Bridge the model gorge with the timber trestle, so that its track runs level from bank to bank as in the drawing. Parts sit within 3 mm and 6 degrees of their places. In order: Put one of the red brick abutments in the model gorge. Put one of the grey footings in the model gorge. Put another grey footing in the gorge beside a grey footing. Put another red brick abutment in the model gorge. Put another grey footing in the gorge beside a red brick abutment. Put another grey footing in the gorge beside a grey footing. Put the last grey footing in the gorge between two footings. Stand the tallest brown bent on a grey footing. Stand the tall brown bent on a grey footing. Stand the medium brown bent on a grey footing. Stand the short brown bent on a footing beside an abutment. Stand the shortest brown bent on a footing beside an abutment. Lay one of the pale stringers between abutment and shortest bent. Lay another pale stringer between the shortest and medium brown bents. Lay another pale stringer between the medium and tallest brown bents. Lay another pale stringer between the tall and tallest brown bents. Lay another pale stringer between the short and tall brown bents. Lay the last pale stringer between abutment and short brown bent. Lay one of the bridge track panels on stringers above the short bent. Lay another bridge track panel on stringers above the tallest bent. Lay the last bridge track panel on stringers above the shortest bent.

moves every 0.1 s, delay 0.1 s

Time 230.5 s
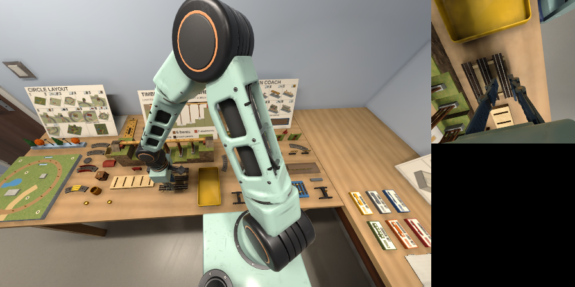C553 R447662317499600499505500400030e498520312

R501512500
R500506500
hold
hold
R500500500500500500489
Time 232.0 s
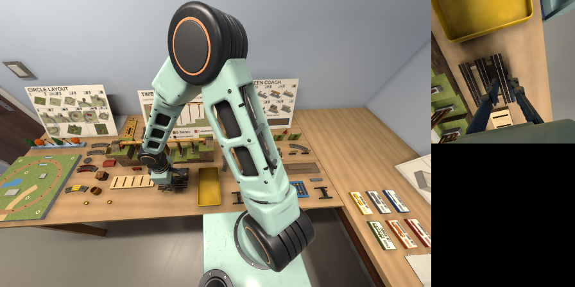C553 R448662316499600500505500400025e498520312

hold
hold
R500489500
R500475501
R503462505
R505455512
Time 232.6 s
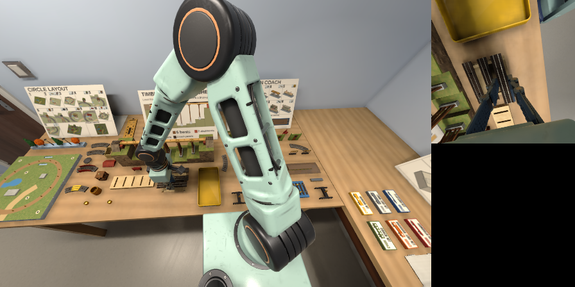C553 R448655317499600500505500400025e504515308

R508455520
R512458528499501499500
R515465536
R517472542
R520480546e519501509
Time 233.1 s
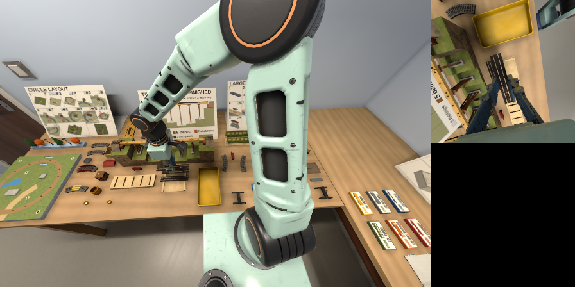C553 R454633332499600500505500400025e518508304

R521486548
R521490549
R520493549
R519498545
R516503537
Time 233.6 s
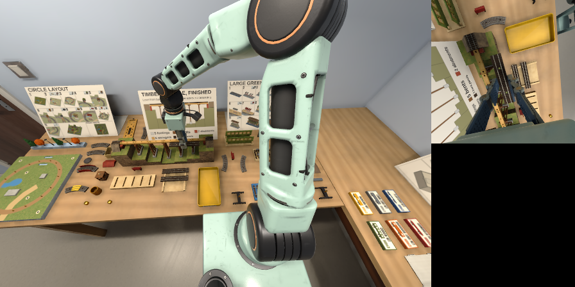C553 R465626358499600499505499400025e525513313

R510509523
R503513509
R500510501
hold
hold
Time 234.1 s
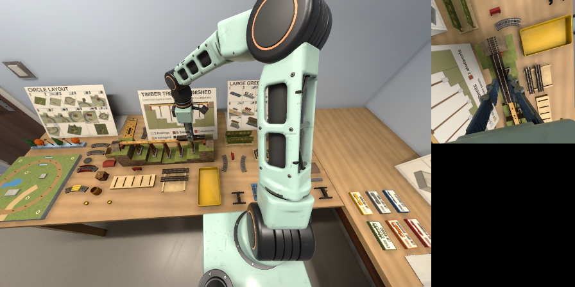C553 R469631366500600500505500400025e526516317

hold
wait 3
R500501500
R500504500
R500505500
R500504500
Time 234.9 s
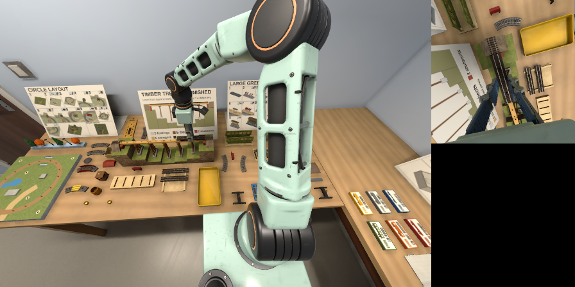C553 R469632366499600500505500400025e526516317

R500503499
R500502499
R500503500
R500504501
R500503500
